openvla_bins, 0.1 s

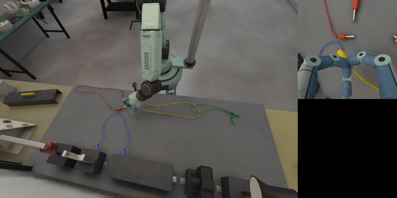R -121 46 799, -53 40 75, 82 45 35, 1, tips 0 -6 131, 9 3 133, -9 3 133. Base. Camera 753, -9 -54 -84

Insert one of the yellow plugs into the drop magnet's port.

112 133 125 125 123 117 3 128 130 127 127 127 127 129 127 127 128 128 128
